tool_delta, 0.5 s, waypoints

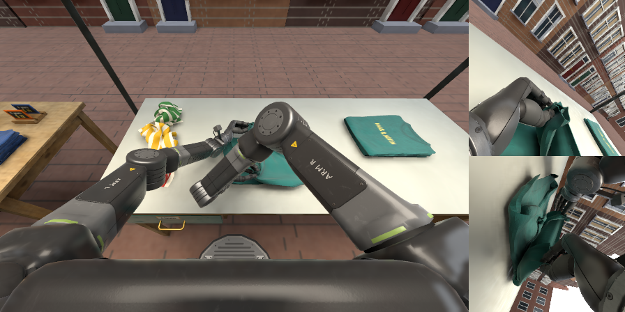R 77 548 306, 94 34 5, -5 -1 100, 0, tips 14 37 125, 21 51 126, 4 53 125, -12 47 122, -28 49 109. L 76 544 567, 98 9 17, 17 2 -98, 0, tips 15 -34 124, 21 -50 125, 2 -48 126, -12 -47 122, -28 -49 109. Base. Head 0 54. Camera 1434, 0 81 58, 100 0 0

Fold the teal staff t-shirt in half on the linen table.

R508501494500502500499t505532485i499480491m501493497r500500500l500500500 L494499493500499500500t504468485i498519491m503510494r500500500l500500500 B500500500 E499500
